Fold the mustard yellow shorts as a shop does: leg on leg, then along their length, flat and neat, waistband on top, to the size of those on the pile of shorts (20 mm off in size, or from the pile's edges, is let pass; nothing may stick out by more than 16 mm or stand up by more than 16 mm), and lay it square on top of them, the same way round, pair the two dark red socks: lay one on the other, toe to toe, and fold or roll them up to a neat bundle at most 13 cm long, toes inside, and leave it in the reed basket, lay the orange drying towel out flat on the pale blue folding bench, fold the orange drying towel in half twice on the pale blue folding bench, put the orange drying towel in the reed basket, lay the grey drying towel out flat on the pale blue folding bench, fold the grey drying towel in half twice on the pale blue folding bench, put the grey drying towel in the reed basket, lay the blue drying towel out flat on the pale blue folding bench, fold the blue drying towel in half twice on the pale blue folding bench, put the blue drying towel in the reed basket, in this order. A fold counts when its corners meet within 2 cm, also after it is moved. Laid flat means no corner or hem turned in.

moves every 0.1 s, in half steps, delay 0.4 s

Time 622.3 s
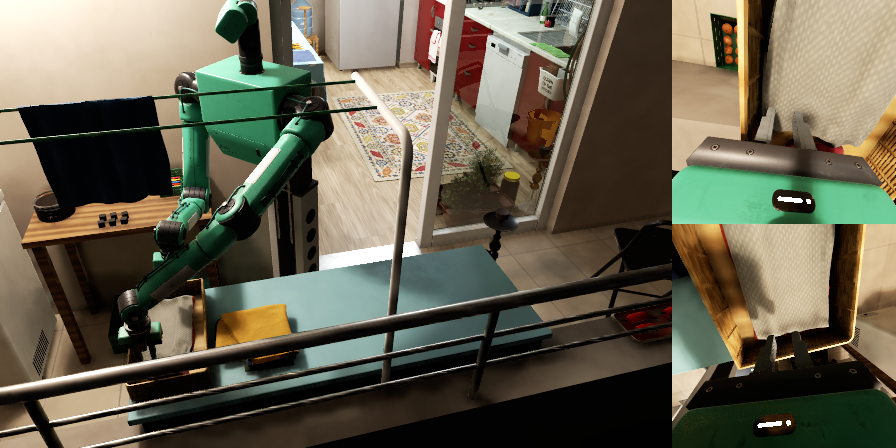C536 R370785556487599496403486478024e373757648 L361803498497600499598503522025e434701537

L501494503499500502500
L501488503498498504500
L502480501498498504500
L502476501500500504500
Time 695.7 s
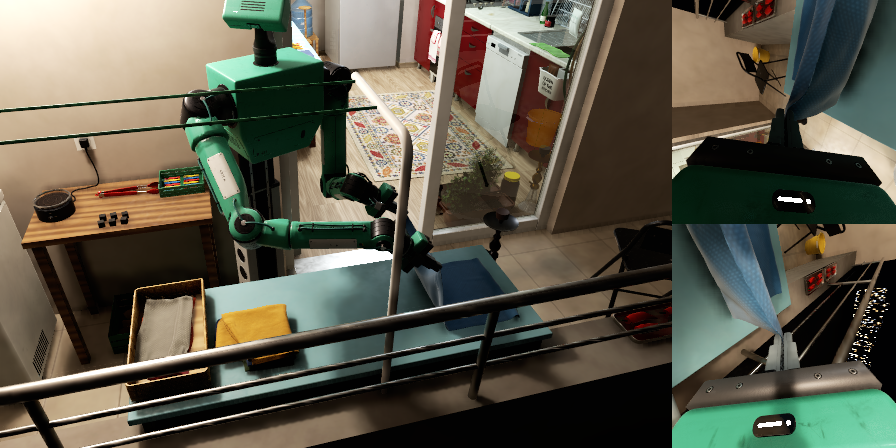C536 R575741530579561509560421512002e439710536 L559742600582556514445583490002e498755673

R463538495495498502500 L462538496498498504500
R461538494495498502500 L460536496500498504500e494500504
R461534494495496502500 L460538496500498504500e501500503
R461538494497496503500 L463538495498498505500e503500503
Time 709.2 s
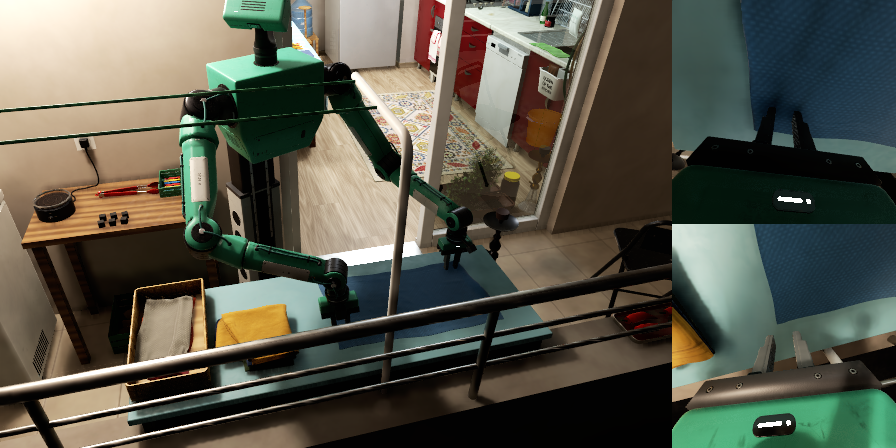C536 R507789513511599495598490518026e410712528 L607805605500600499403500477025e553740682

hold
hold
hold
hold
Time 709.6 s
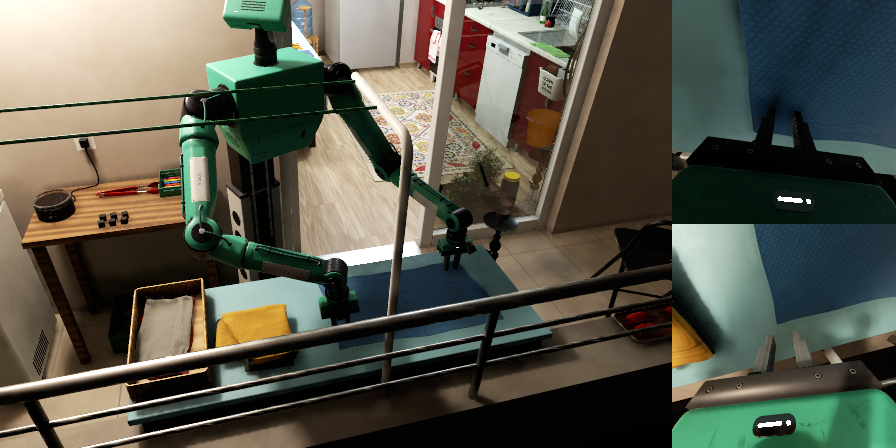C536 R507789513511599495598490518026e410712528 L607806605500600499403500477025e553740682

hold
L497502501500500500493
hold
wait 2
L498502504500500500492
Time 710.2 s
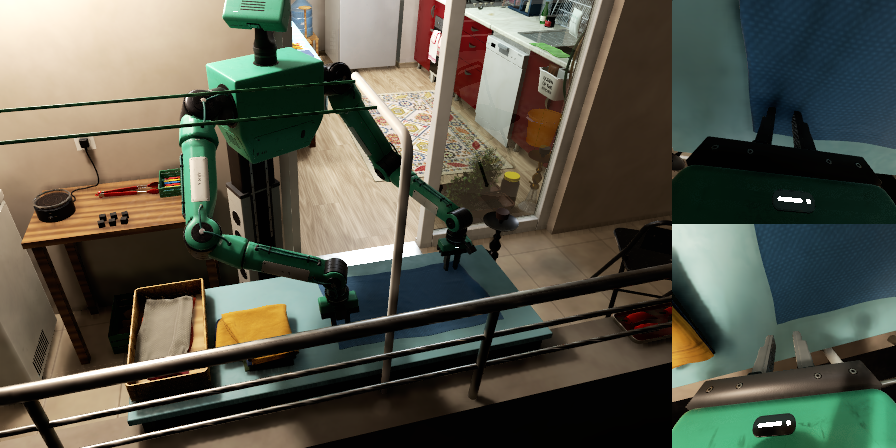C536 R507789513511599495598490518026e410712528 L607806605500600499403500477025e553740681

hold
hold
L497504501
L497504501502500501495
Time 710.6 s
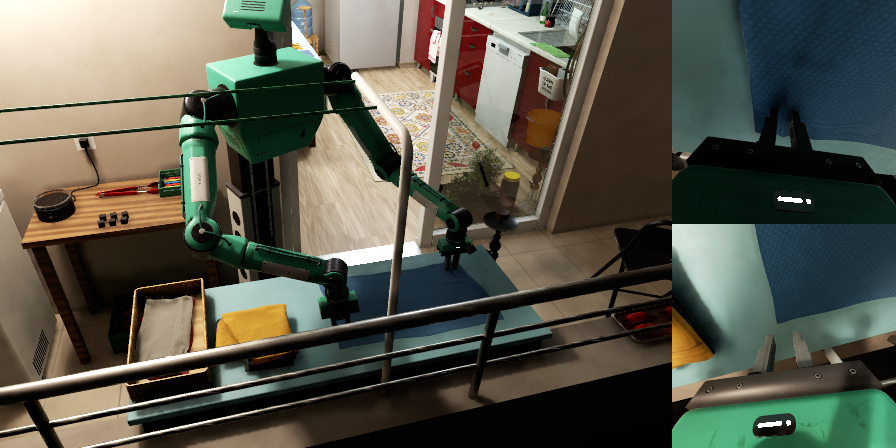C536 R507789513511599495598490518026e410712528 L607806605500600499403500478010e553740681

L497502503502500501495
L498502504
hold
L498504504
hold
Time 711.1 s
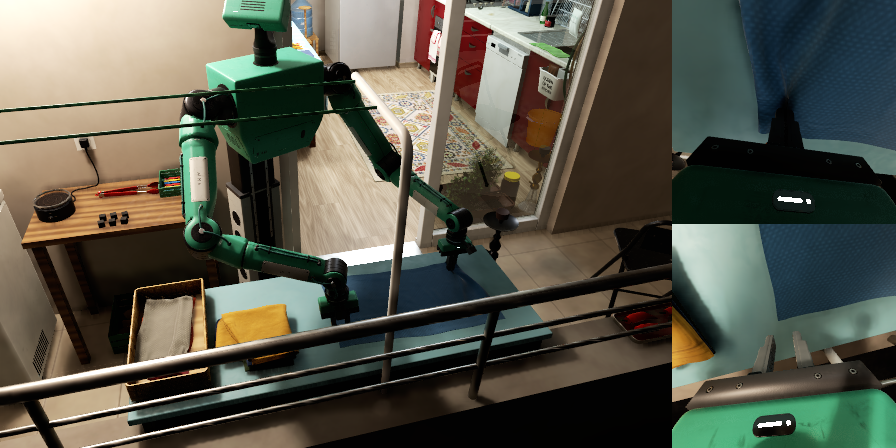C536 R507789513511599495598490518026e410712528 L607806605500600500403500478002e553740681

L498502504
hold
hold
L498504504
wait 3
L498502504
hold
hold
L498504504
hold
hold
L498502504
hold
L498504504
hold
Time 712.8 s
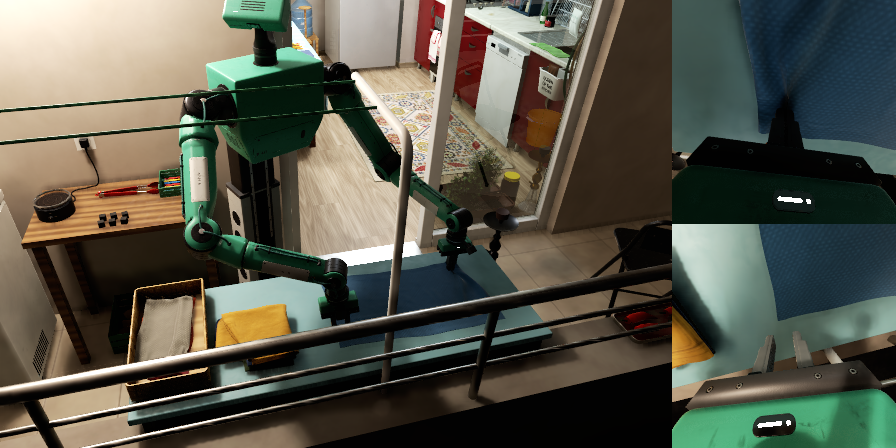C536 R507789513511599495598490518026e410712528 L607806605500600500403500478002e553740681

hold
L498502504
hold
L498504504
hold
hold
L498502504
hold
L498504504
hold
hold
L498502504
hold
L498504504
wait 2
L498502504
hold
L498504504
hold
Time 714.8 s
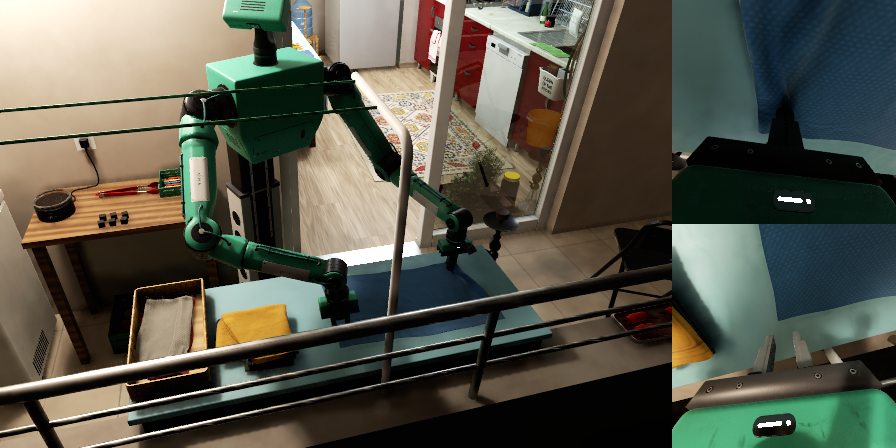C536 R507789513511599495598490518026e410712528 L607806605500600500403500478002e553740681

hold
L498502504
hold
L498504504
hold
hold
L498502504
hold
L498504504
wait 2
L499496502
L498492504
L497486503
L497480503
L497474501
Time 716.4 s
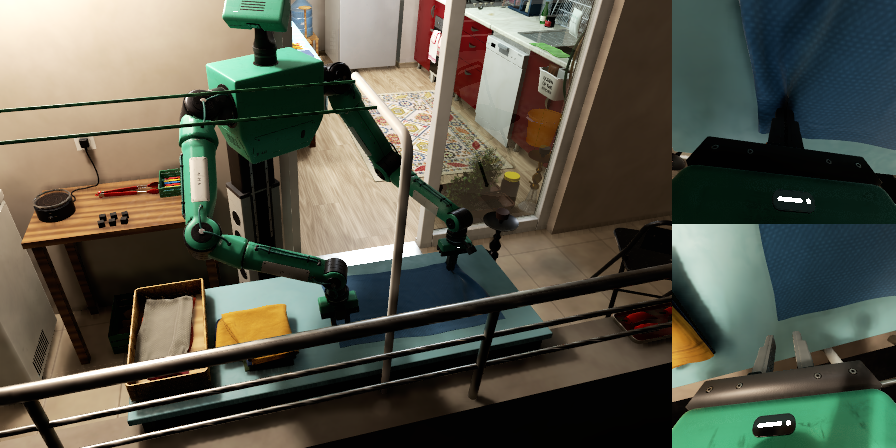C536 R507789513511599495598490518026e410712528 L607806605500600500403500478002e553739681

L497474501
L497476501
L497476501
L497476501
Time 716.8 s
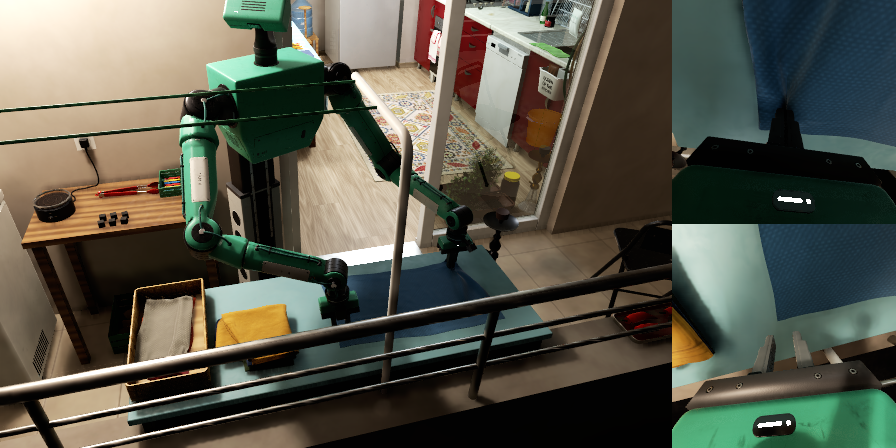C536 R507789513511599495598490518026e410712528 L607803606500600500403500478002e553739682

L496478500
L496484500
L497488501
hold
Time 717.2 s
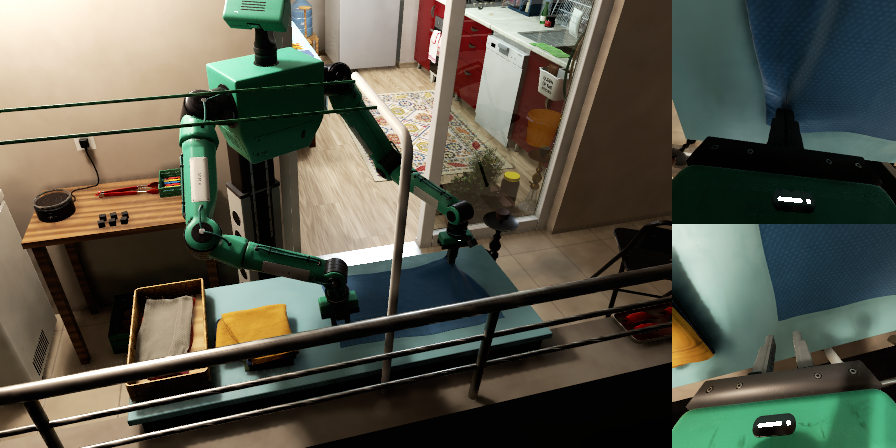C536 R507789513511599495598490518026e410712528 L607798605500600500403500478002e554739683

hold
hold
hold
L498490499501500494500
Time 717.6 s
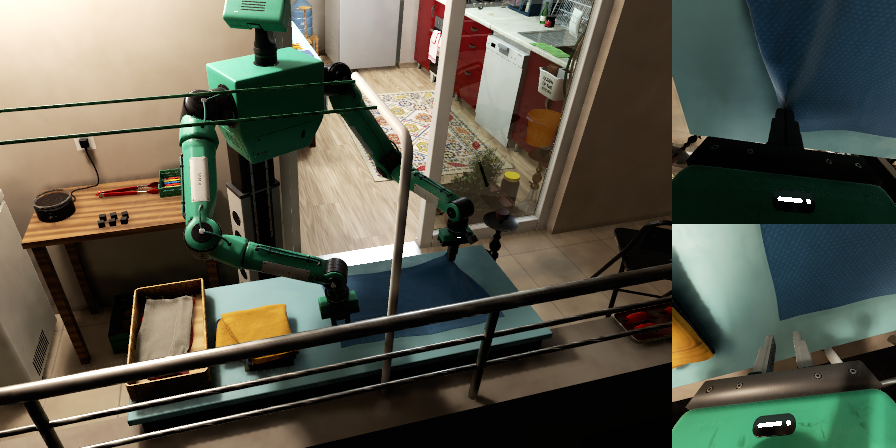C536 R507789513511599495598490518026e410712528 L607795605500600500403500478002e554739684

L498482499504500486500
L498476499504500480500
L500472500506500476500
L500470500507500475500
L501470498505500474500
L503474499506500472500
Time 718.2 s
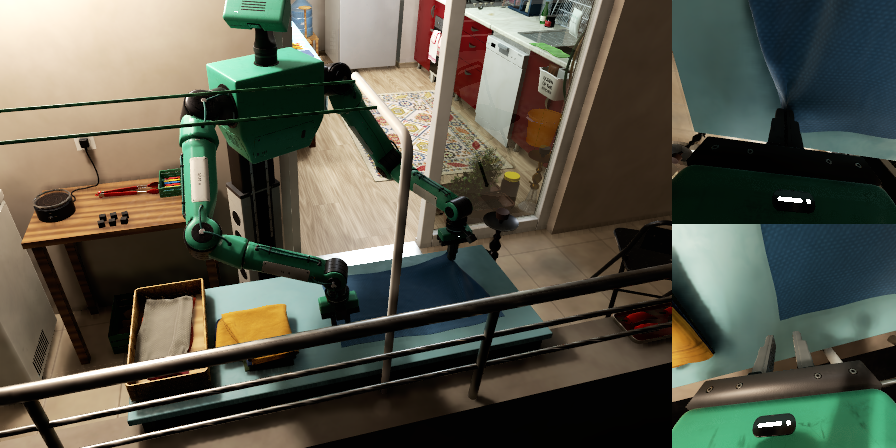C536 R507789513511599495598490518026e410712528 L607793605505600501403505478002e554739684

L503476499507500470500
L501476498507500470500
L503476499508500473500
L503482499504500480500
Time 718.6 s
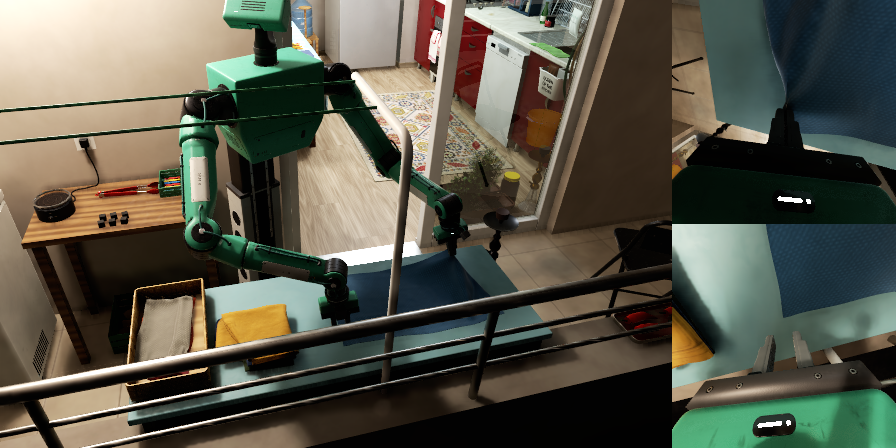C536 R507789513511599495598490518026e410712528 L607787605523597505405524478002e554739687

L501488498503500488500
L500494500502500495500
hold
hold
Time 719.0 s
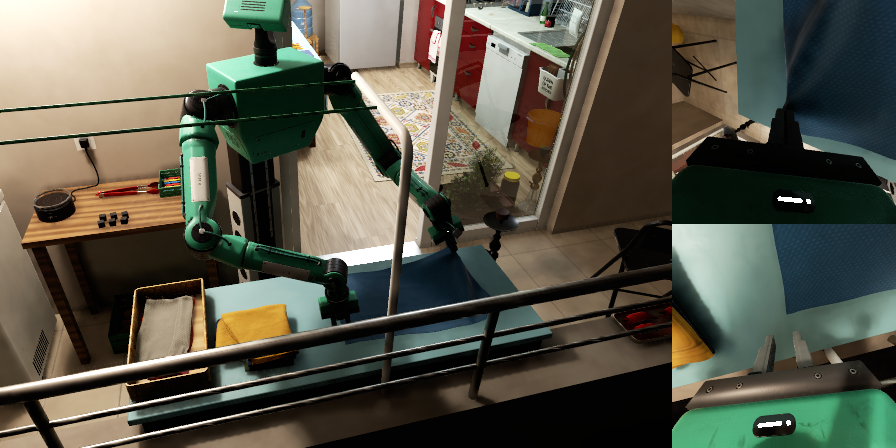C536 R507789513511599495598490518026e410712528 L608782604544589510413545480002e554739688

hold
hold
L500500504501500492500
L504504506503500484500
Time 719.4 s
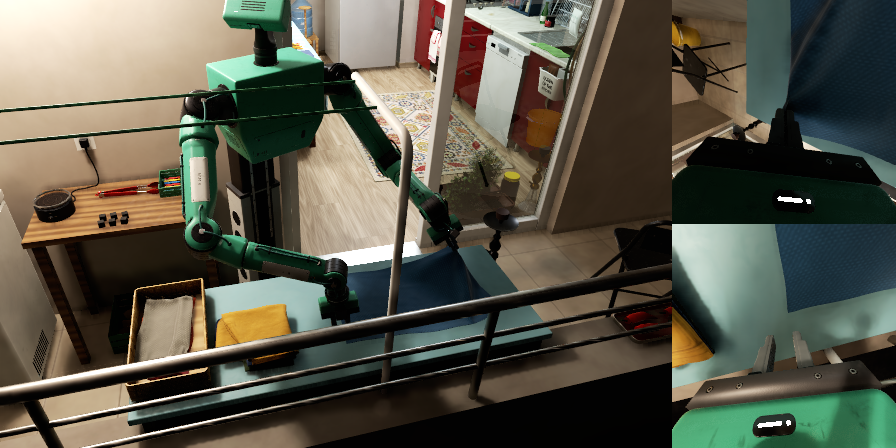C536 R507789513511599495598490518026e410712528 L608781604549587512416550481002e554739687

L508508508505502478500
L512510508505502474500
L514512508506500472500
L511514509506500472500
L509514510505500474500
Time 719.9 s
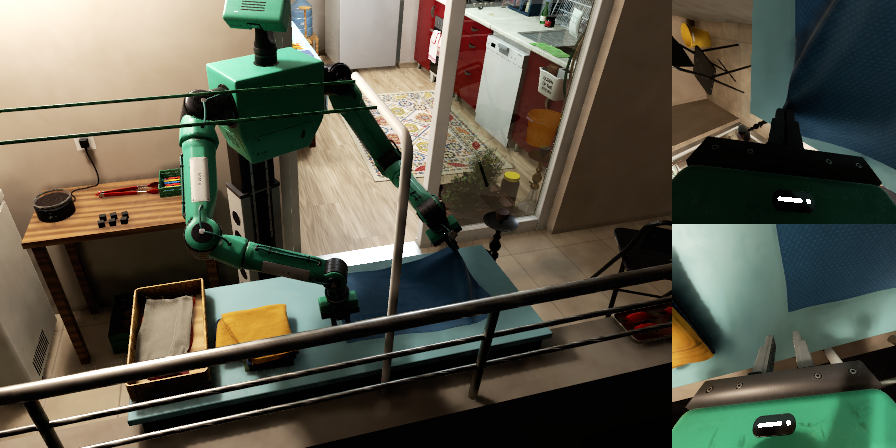C536 R507789513511599495598490518026e410712528 L609782605555582513420557482002e554739688

L509516510504500480500
L511516509503500484500
L509516509503500484500
L505518509503502488500
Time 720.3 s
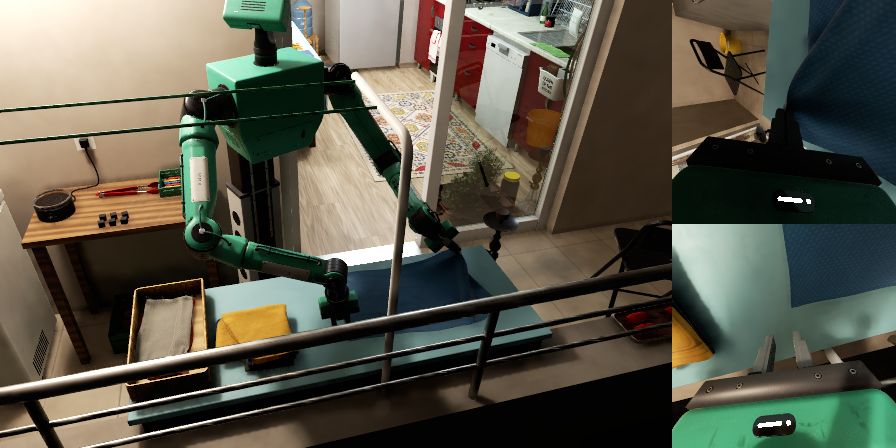C536 R507789513511599495598490518026e410712528 L612785606571569516433573485002e553740689

L499520508501502492500
L495520506
L488520503500498500500
L484518502499500508500
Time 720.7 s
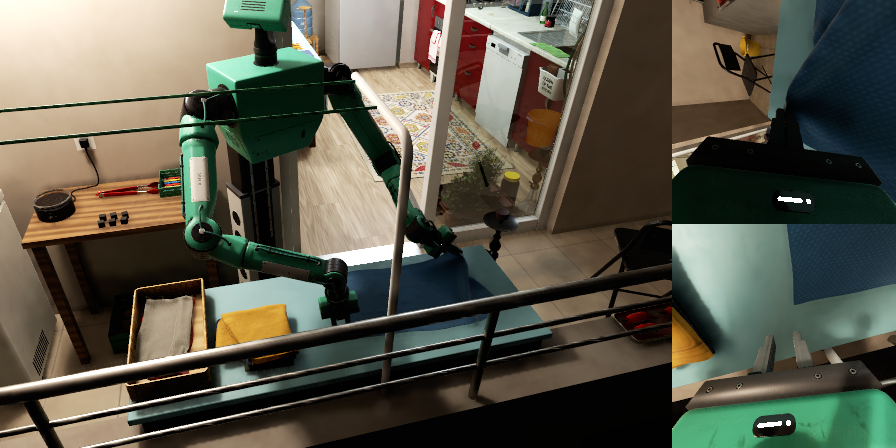C536 R507789513511599495598490518026e410712528 L614789608579558518443581487002e552740689

L481520503496500514500
L486514502497500512500
L488508501499500508500
hold
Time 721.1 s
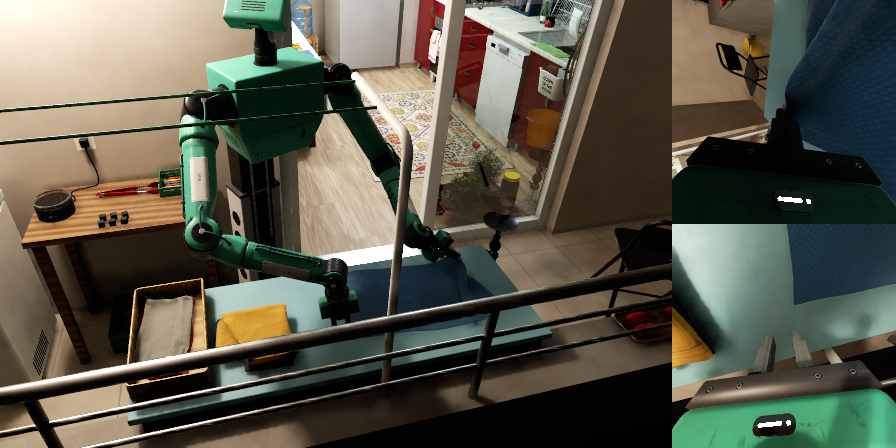C536 R507789513511599495598490518026e410712528 L613794609580557518444582487002e550742689

hold
hold
hold
L496498500
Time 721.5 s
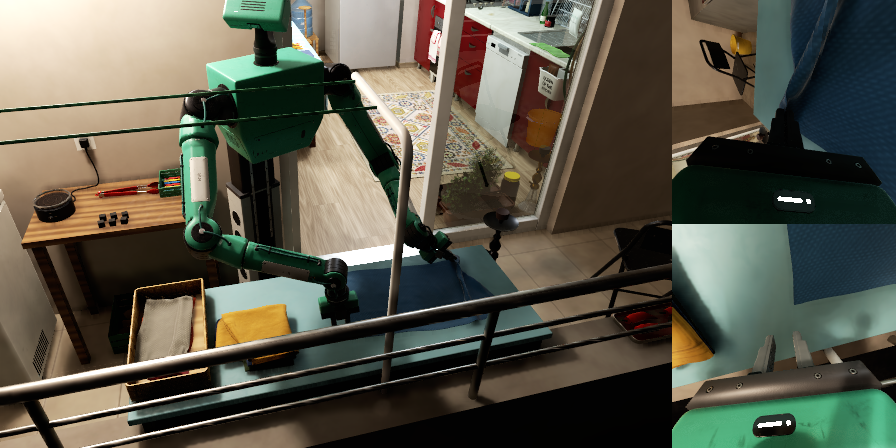C536 R507789513511599495598490518026e410712528 L610797609575564517438577486002e549742689

L491498500
L485498500
L483498499499500502500
L483500499500498504500
L483500499499498506500
L482502496498500510500
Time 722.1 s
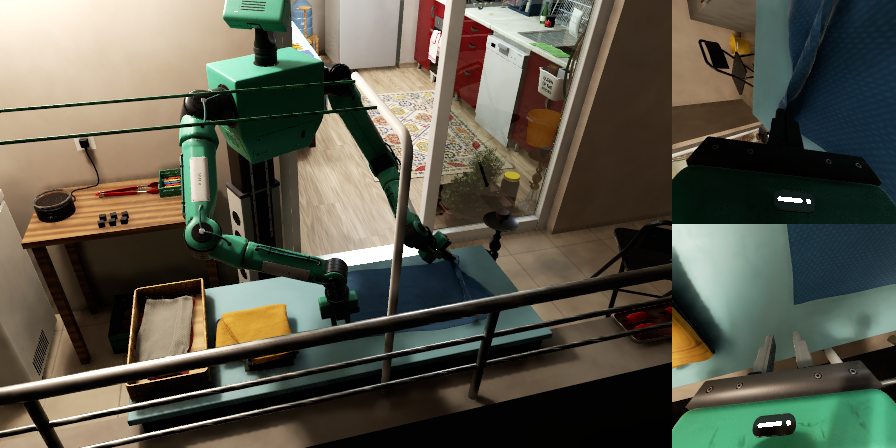C536 R507789513511599495598490518026e410712528 L609797609575564517438577486002e548742689

L481504498497500512500
L483506499495500517500
L485508500495500522500
L489510500494500524500
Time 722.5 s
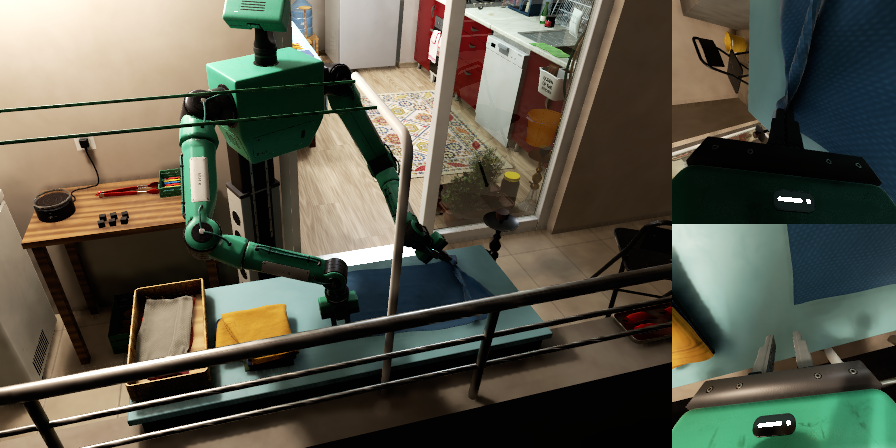C536 R507789513511599495598490518026e410712528 L606798608572567517435574485002e547743689

L490510498493500525500
L492506499496500520500
L496502500497500512500
hold
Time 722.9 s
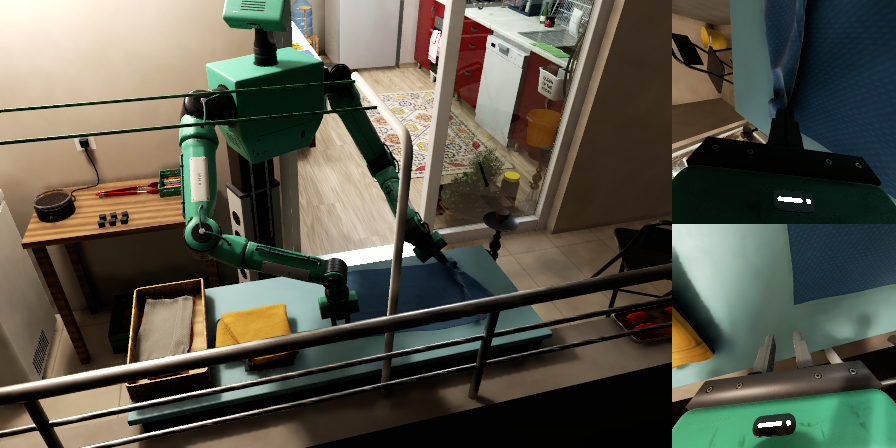C536 R507789513511599495598490518026e410712528 L602800608560579514424562482002e546743690

L498500504499500502500
hold
L499498502
hold
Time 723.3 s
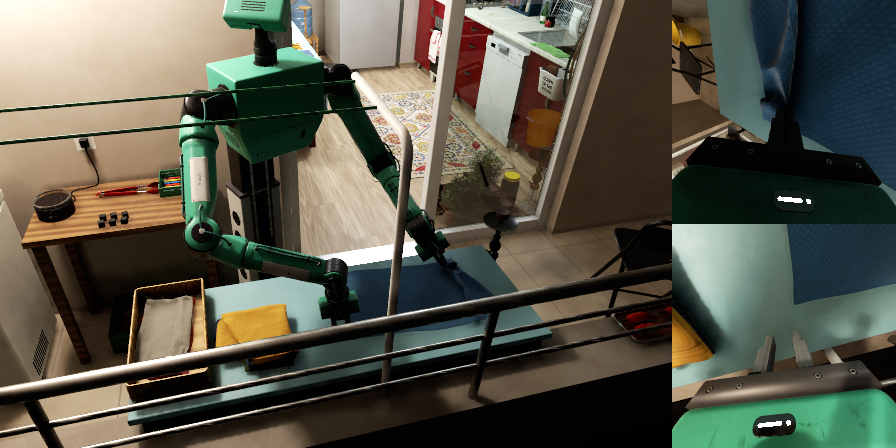C536 R507789513511599495598490518026e410712528 L601801607552585512418553481002e547743690

hold
L497498501500500500510
hold
hold
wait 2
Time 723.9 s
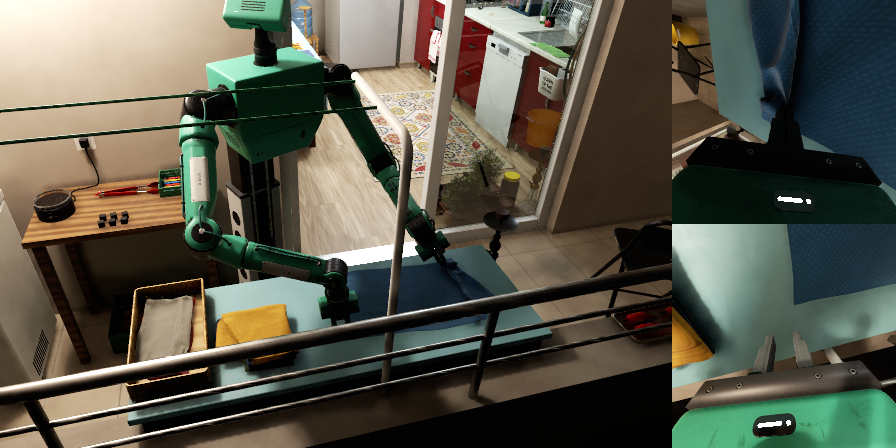C536 R507789513511599495598490518026e410712528 L601802608551585512417553481002e547743691

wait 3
L497494501499500506500
L496488500498500514500
L496484500495500522500
L497482503492500527500
L502480505493500530500
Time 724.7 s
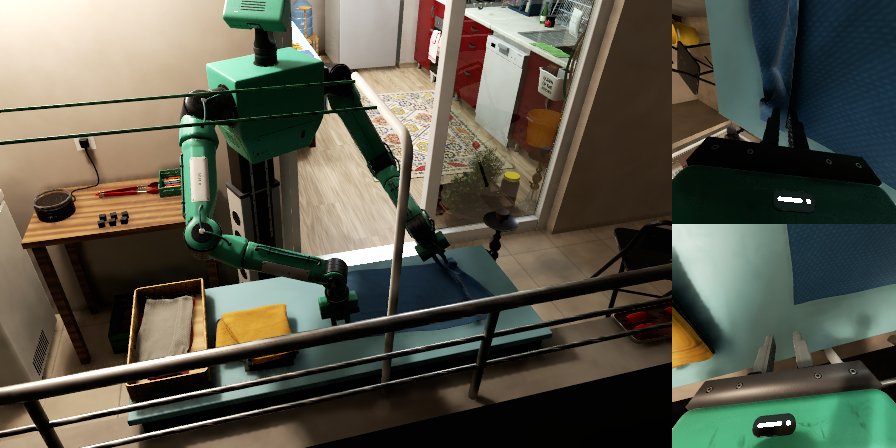C536 R507789513511599495598490518026e410712528 L601802608551585512417552481012e547743691

L506480507493500530500
L512482508492500527500
L517484510493500525503
L518490513494500524500
